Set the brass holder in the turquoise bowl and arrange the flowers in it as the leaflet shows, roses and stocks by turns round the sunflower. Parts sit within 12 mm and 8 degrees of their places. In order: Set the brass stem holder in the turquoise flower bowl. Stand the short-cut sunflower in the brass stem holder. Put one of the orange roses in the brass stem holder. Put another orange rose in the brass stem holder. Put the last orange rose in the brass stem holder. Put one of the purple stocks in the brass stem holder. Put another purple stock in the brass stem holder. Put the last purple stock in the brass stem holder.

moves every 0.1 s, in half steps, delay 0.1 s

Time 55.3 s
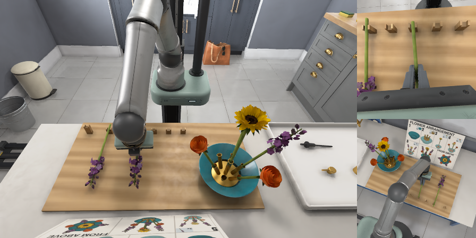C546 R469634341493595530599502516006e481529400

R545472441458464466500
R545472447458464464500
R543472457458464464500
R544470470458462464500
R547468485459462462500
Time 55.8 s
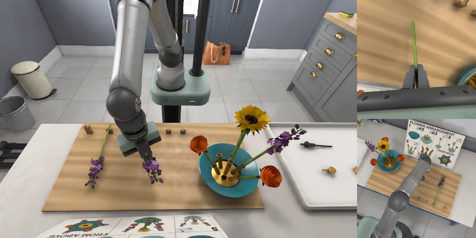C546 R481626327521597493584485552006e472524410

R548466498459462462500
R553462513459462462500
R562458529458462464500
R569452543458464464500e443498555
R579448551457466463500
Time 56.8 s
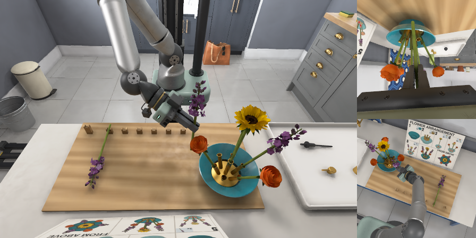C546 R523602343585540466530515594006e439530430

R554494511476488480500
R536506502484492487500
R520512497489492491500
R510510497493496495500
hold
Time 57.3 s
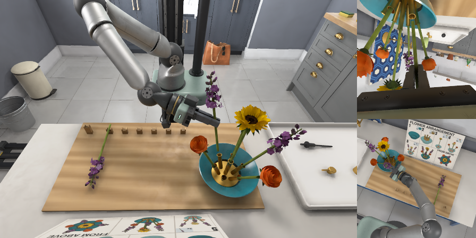C546 R534602344593520470524529593006e426547420

hold
hold
R502512494
R506524490
R507530488
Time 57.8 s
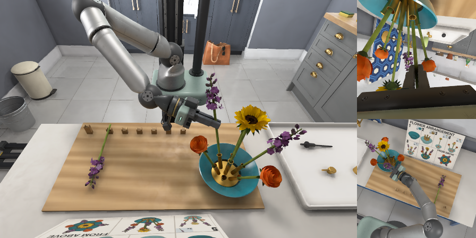C546 R535604343593520469524530592006e425550418

R507532488
R509538484
R510540485e485552468
R509536489e483552474
R506526490e489540480
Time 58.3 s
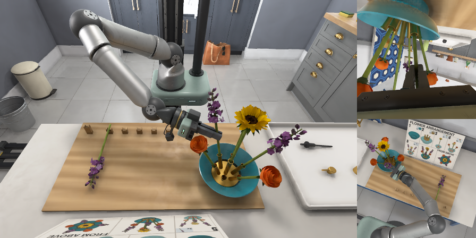C546 R537614339593520469524530592006e422562410

R502514494e495522491
Re498506499
R500500500
hold
R500500500500500500526
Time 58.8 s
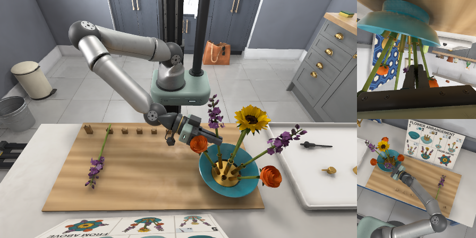C546 R538617338593520469524530592006e421564409

hold
hold
hold
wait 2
R476498506e485502520
R451498510504500501500e482488538
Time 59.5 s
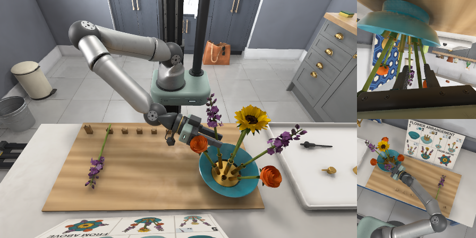C546 R537617339593520470524530593032e420565410

R429504506515504506500e503444546
R417516497529508514500e535406542
R402530486544514520500e568386530
R390540479555518524500
R384540477559520526500
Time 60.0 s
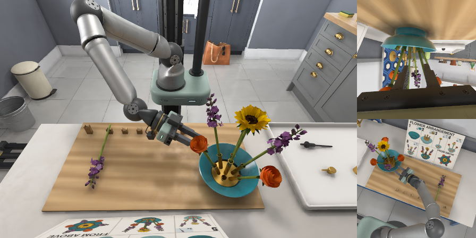C546 R514621338587539470530507595032e432541419

R382536483560522528500
R382532489559526530500
R383526496556528531500
R384520505556528533500
R387512513553528534500
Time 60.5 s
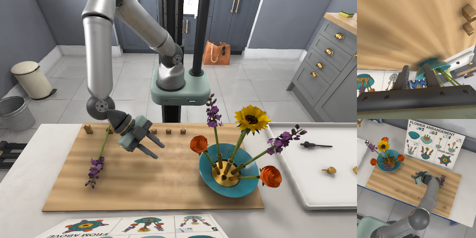C546 R481630335566573483555469577032e450530415

R393506519550530537500
R398502524549530539500
R403500526546530540500
R407500527546530540500
R416498527547530538500
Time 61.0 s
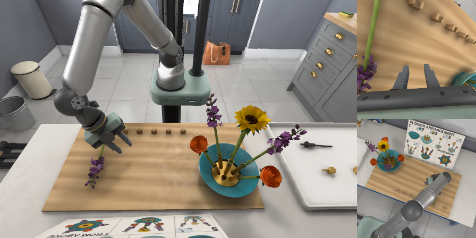C546 R452630342535593508585465540032e459529409

R426500524546528536500
R440502521541524532500
R455506516534520527500
R470510511529514520500
R481510510522510515500
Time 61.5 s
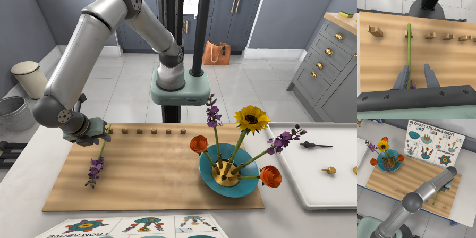C546 R434631348513591538598483507032e461537398

R491506505511506509500
hold
hold
hold
R502520505
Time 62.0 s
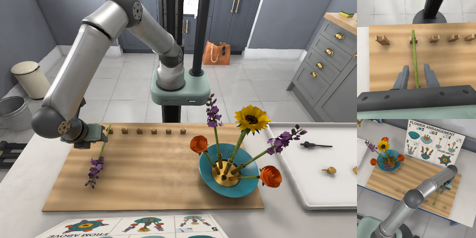C546 R433632349510589545599488502032e462538396

R502538512
R502540512
R501534509
R501528507
R501522507
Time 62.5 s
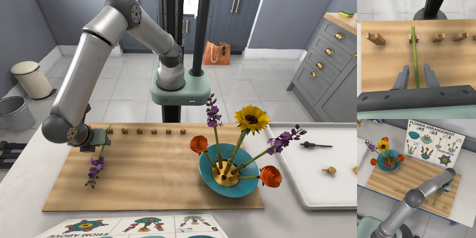C546 R433641352510589545599488502032e461540394

R501512503
R500504500
hold
R500500500500500500468
R500500500
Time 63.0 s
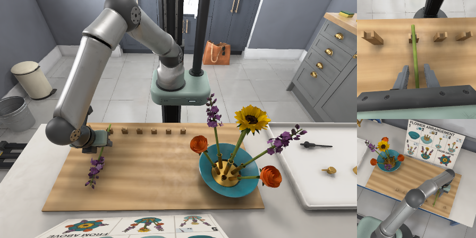C546 R433643352510589545599488502021e460541394

hold
hold
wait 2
R506480496498498495500
R517460490496494490500
R539456473489488478500
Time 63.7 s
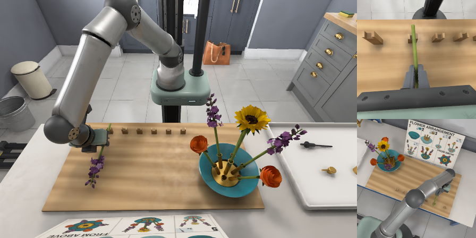C546 R435638351512589543599484505006e461539396

R564460454484482465500
R583462443479478455500
R596462433476476452500
R599464430476476452500
R601466431476476452500
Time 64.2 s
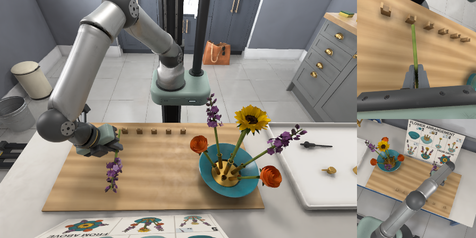C546 R458627335540586531582451531006e458540396

R603468432476476454500
R605466432476476454500
R605464437474478453500
R606464441471478454500
R610464447471478454500
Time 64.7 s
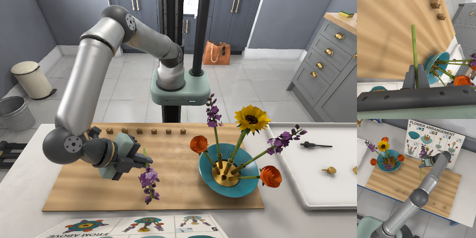C546 R487617317568569524545435561006e456550388

R614464453472478452500
R615464460469478449500
R615464466467478448500
R611468476469476449500
R604472484468476451500
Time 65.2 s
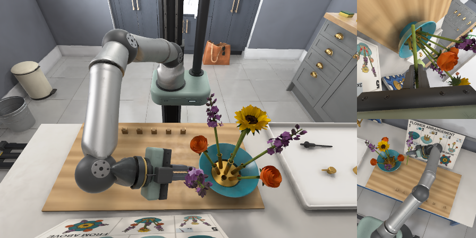C546 R518607306588539527498447585006e459564378

R584480489472480456500
R566490496480484464500
R547500502485488472500
R531506504487490478500
R516506504492494488500
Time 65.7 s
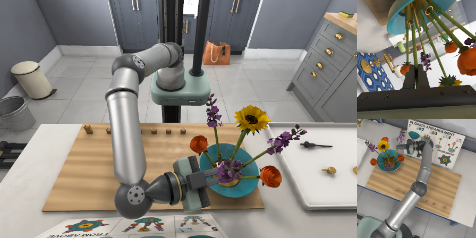C546 R535605305592516535471470591006e464576371

hold
R500498500500500500500
hold
hold
R502510505
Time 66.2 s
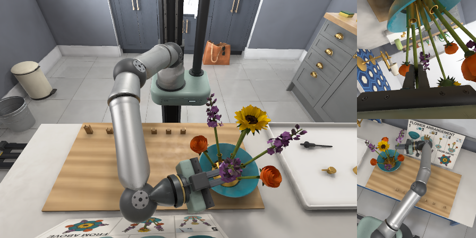C546 R536605305592515536469471591006e464577371

R505520509
R506526511
R506532513
R507538514499500502500
R509542516
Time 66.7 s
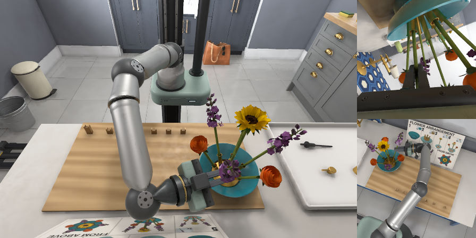C546 R538613309592515536469471591006e462578371

R507536514
R504526510
R502514505
hold
hold
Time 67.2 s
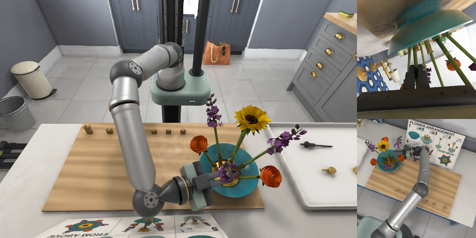C546 R539619311592515536470471591006e461579371

hold
R502500501500500500526
hold
hold
hold
R486498497
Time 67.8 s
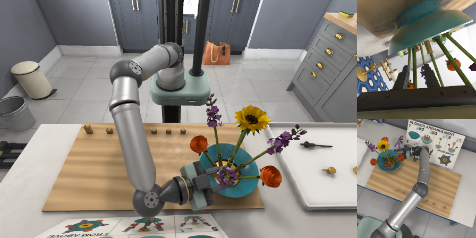C546 R539619311592515536470471591032e461579371

R462498487
R440492484
R425482489
R411468501
R400458512
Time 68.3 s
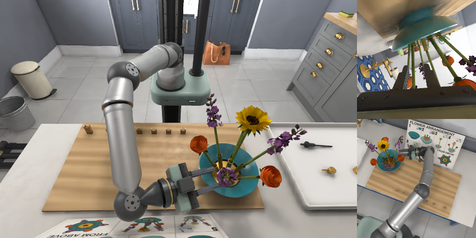C546 R524616308592515536470471591032e455580374

R406454520
R421460520
R438466516
R449472514
R468482511
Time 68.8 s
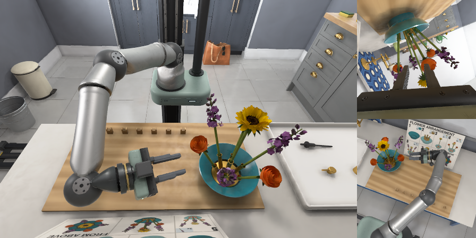C546 R502605313592515535470471591032e446573381

R487492506
hold
R500500500
hold
hold
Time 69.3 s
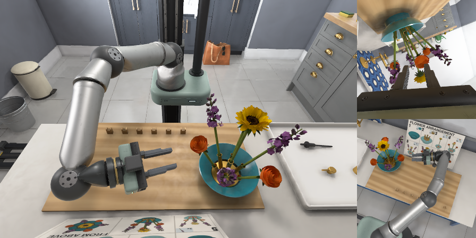C546 R499603314592515536470471591032e445573381

hold
hold
hold
hold
hold
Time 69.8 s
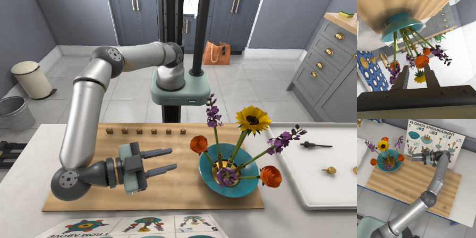C546 R499604314592515536470471591032e445573381

done
